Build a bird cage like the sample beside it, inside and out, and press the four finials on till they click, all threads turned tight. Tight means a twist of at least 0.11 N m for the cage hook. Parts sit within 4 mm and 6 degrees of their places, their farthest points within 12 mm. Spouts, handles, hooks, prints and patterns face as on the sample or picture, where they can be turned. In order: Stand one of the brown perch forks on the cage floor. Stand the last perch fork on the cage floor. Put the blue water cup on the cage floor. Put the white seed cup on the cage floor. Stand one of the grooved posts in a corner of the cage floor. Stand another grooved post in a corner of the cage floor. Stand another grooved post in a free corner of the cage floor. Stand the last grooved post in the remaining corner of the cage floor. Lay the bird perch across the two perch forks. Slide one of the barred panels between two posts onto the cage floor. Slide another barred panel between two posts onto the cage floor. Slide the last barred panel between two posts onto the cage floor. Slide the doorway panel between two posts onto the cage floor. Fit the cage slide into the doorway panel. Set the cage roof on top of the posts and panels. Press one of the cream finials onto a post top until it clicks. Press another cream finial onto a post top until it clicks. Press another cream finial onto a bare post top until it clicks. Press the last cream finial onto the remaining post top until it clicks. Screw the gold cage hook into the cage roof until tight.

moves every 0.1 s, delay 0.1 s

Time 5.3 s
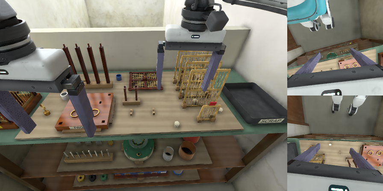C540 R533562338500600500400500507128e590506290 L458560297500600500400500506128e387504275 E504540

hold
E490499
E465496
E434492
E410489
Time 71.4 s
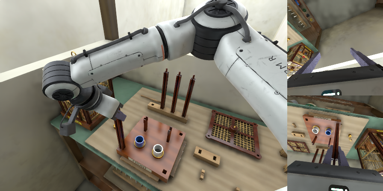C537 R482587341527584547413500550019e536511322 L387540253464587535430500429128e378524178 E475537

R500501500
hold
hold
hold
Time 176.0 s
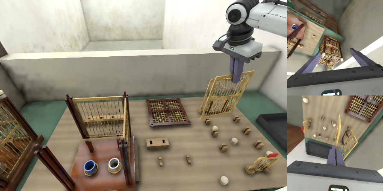C537 R595567372536592512470500595004e615519305 L388539253464587535430500429128e378524178 E475537

R457474482499487501500e491484503
R457474483499487500500e488481504
R457474484500487500500e485477503
R457474484500487501500e484473501
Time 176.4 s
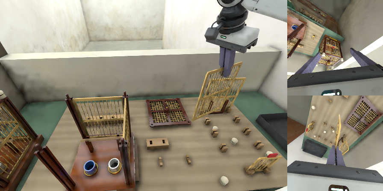C537 R576555364533593518451500587004e611513307 L388539253464587535430500429128e378524178 E475537

R457474483499487501500e481469499
R457474484499487500500e479470499
R457474485500487500500e477474500
R456475485500487500500e475472496
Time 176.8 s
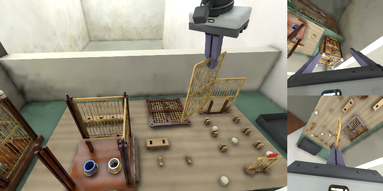C537 R557544357529593524434500576004e602500307 L387539253464587535430500429128e378524178 E475537

R456475486500487501500e474473495
R456474486500487501500e473478498
R455476487500487500500e470481500
R454477488500487500500e468481498
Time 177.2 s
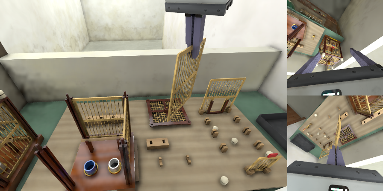C537 R538532350523593530421500561004e591488305 L388539253464587535430500429128e378524178 E475537

R453478489500487501500e467478491
R453478490500487501500e466480490
R452479491500487500500e464486494
R451481492500487500500e462490497
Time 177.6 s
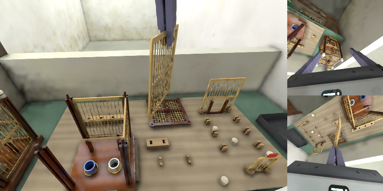C537 R517522345517593533410500544004e575479303 L388539253464587535430500429128e378524178 E475537

R452482494501488500500e462493496
R453484494501488501500e462496495
R459487495500489501500e467498495
R467490496500491501500
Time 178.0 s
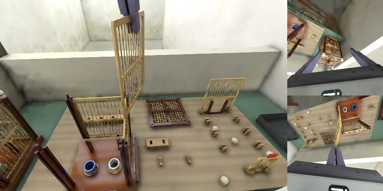C537 R495514341510593536403501526004e557476301 L388539253464587535430500429128e379524178 E475537

R477494497500494500500
R485497498501496500500
R493499500
hold
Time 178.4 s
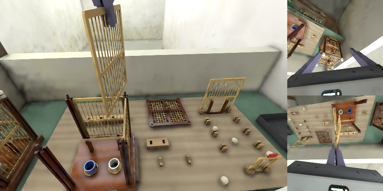C537 R484511340506593537401501515004e548476299 L388539253464587535430500429128e379524178 E475537

R500500500
hold
hold
hold
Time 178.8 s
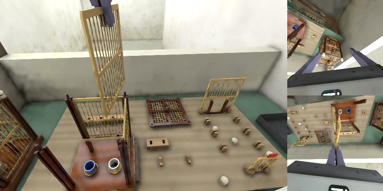C537 R483511340506593537401500515004e547476299 L388539253464587535430500429128e378524178 E475537

B500500505
B500500518
B500500536
L499500498 B500500550
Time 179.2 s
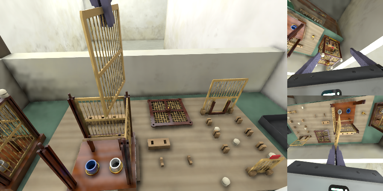C537 R483511340506593537401500515004e547476299 L387539253464587535430500429128e378524178 E475537

R498500499 B500500557
B500500557
B500500550
B500500536
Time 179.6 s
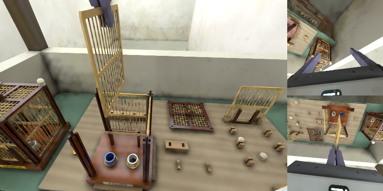C537 R483511340506593537401500515004e547476299 L387539253464587535430500429128e379524178 E475537

B500500518
R502500501 L501500501
L501500502
hold
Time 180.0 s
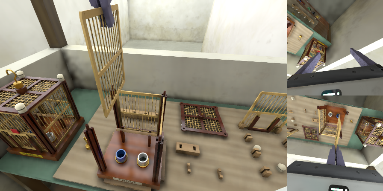C537 R483511340506593537401500515004e547476299 L388539253464587535430500429128e379525178 E475537

hold
hold
hold
hold
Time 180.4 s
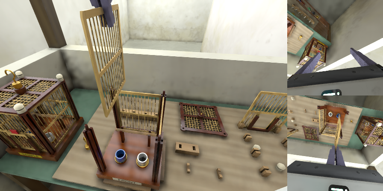C537 R483511340506593537401500515004e547476299 L388539253464587535430500429128e379524178 E475537

R492500501
R483500501
R474500502
R471499503
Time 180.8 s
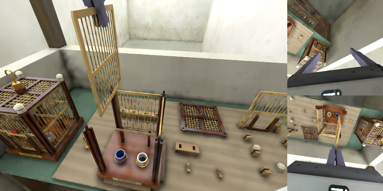C537 R478511340506593537401500515004e543477299 L388539253464587535430500429128e378524178 E475537

R476499503
R484498503
R493499502
hold
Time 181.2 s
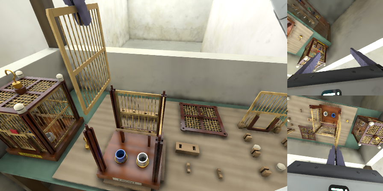C537 R469510342506593537401500515004e530480296 L388539253464587535430500429128e379524178 E475537

hold
hold
hold
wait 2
R500508499
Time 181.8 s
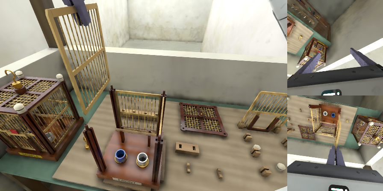C537 R469511342506593537401500515004e530480296 L388539253464587535430500429128e378524178 E475537

R499516498
R499518497
R500517496501500500500e510498504
R500513498e508498502
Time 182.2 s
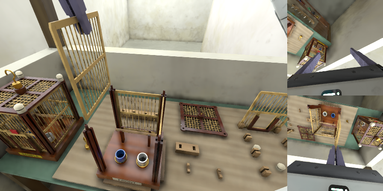C537 R469516341506592538401500515004e533481298 L388539253464587535430500429128e378524178 E475537

R500508500
R500505501
hold
hold
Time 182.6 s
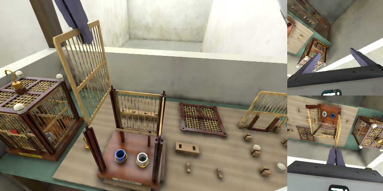C537 R469521340506592538401500515004e535480299 L388540253464587535430500429128e378524178 E475537

hold
R501500500501500500500
R501501501
R501502501
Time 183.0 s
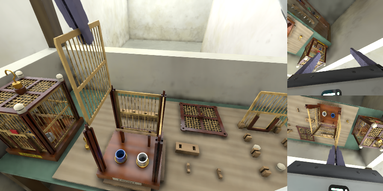C537 R469521340506592539401500515004e535480299 L388540253464587535430500429128e379524178 E475537

R500502500
R500501499500502500500
hold
R499500499500498500500
